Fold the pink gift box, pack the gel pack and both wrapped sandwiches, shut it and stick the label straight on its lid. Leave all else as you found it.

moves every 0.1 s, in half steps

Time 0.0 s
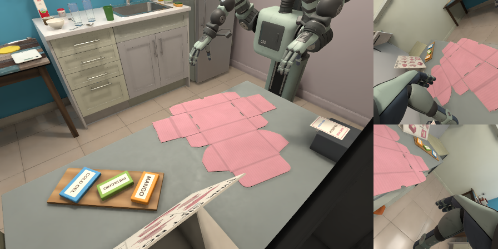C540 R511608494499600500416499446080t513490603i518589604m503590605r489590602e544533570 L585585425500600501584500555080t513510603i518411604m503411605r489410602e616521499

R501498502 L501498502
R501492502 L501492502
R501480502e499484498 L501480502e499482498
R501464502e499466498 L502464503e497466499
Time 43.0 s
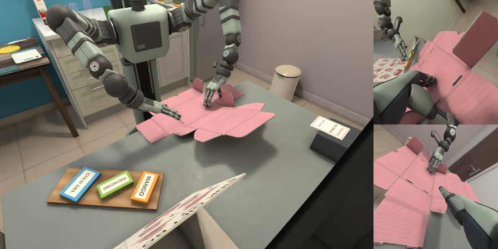C540 R464623396501600499598499522025t548587562i522621582m503629586r485622582e395544434 L522636451504600492574503567080t513513602i518413605m503409604r490410602e536536513

R495532466502518495500i500500499 Li499497499m503517503
R492548449502528492500t499500500 Lt498492502m503516503
R491558443501532490500t501500500
R498562451500528488500 Lt497492501i500498499m502512503
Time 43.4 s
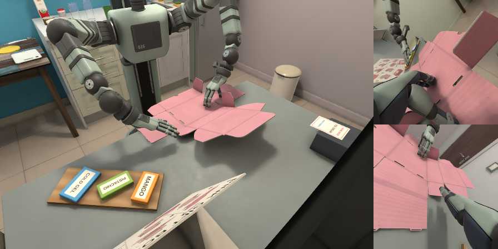C540 R463634385508600500600493502024t546588562i522620581m503629586r485622582e393553430 L522636450504600491574503567080t513513602i517410604m504415604r490410602e536536513

R507556468500518488500t501500500 Lt497493501i501500500m502510503
R518546487500508491500
R530532504499498494500i500500501 Lt498493501m501508504
R538518515498488497500t501500500 Li500499500m501507504
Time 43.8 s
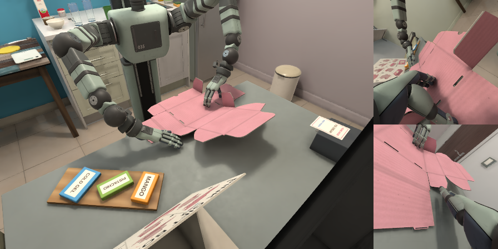C540 R467643383514599499599486498025t547587562i522621581m503629586r485622582e395563428 L522636450504600491574503567080t512511602i518412604m504415605r490410602e536536513

R534502520499482498500 Lm501506504
R522490522500480500500i500499500 Lm501505504
R507476524500478500500i501501499 Lt499495501m501504503
R493460525499476503500i501502497 Lm500503503
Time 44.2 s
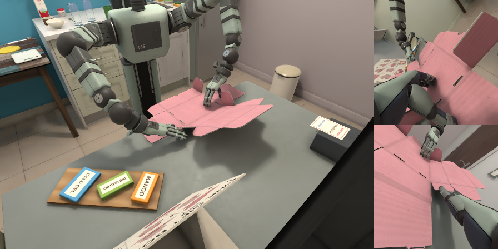C540 R471639389514599501598486514025t548587562i522621581m503629586r485622582e398563428 L522636450503600491574504567080t512510602i518411604m504415606r490410602e537536513

R492452527499478510500t499500501i501501498 Lm500502503
R503448530496478518500i501498502 Lt500495501m500501503
R517452534494480526500i502500499 Lm500500502
R530460536493486529500i503502496
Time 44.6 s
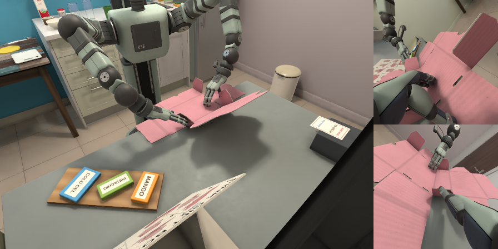C540 R472628396499600499596502529023t547587563i521617586m503628586r485622582e402551432 L522636451503600491574504567080t511509602i518411604m504414606r490410602e537536513

R539474537492496530500i503504494e560458528 Lt501496501m500499502
R549488539491502533500t499500500i501503495m502501499 Lm500498502
R550504536492506530500i499502497m503502498 Lt502496501
R547518531495510524500i499500500m503502498 Lm500497501
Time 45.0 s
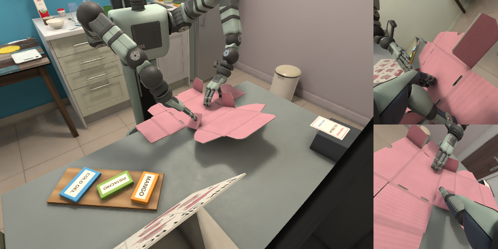C540 R481626404476597493594525525024t546587563i523619584m503629586r485622582e417543438 L522636451503600491574504567080t511509603i518411604m504414606r490410602e537536513

R535524522495512516500 Lm500496501
R522520511499508510500m502501498 Lm500496501
R505508502499502503500i500500499 Lt503497501m500495501
R488492491501494497500m500501498
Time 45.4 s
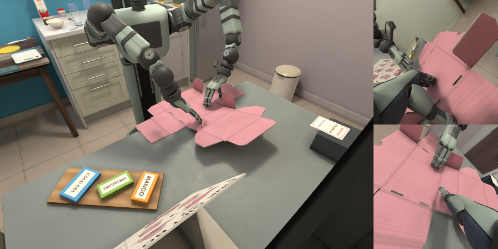C540 R484628406471595493593530521023t546587563i522617586m505630584r485622582e424545441 L522636451504600491574503567080t512508603i518411604m504413606r490410602e536536513

R470480475502490492500i500500499m500500499 Lm499494501
R457478460504486486500i500504495m499500500 Lm499494500
R448488449505484484500 Lm499493500
R449506442506488483500m499499502 Lt503497501
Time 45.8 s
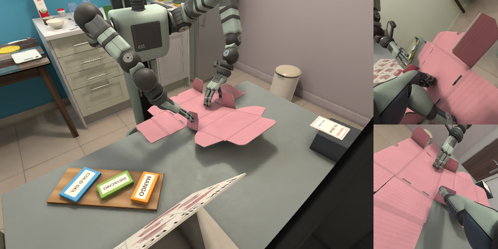C540 R475624397482598493593519532024t546587563i522617585m504630584r485622582e415544437 L522636451504600491575503567080t512508603i518411604m504413605r490410602e536536513

R460522449507494484500 Lt504498501m499492500
R472526463505498488500
R485518477502500492500 Lm498491500
R494508490 Lt504497501m498490500
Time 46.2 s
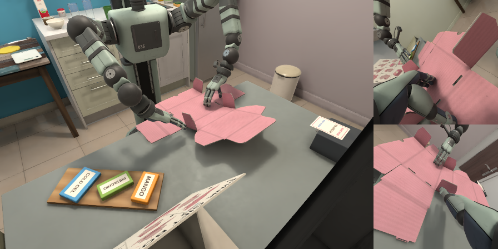C540 R469629390490599496593511534024t546587563i522618585m504629585r485622582e409552432 L522636451504600491575503567080t512508603i518411604m504413605r490410602e536536513

hold
R502502499 Lt505498501m498489500
hold
Lm498488499
Lt505499500
